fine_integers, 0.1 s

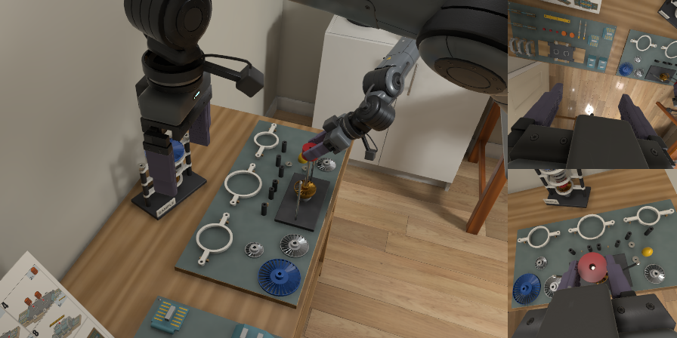R 457 -181 227, 67 -1 -74, -1 -100 0, 44. L 541 374 625, 0 0 -100, 0 -100 0, 94. Base. Camera 311 790 1042, 22 -70 -68, -95 -33 3
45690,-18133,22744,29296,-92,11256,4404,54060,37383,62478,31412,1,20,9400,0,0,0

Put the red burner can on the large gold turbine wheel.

45688,-18141,20405,29294,-91,11254,3439,54056,37391,62479,31413,2,20,9400,-2,18,0
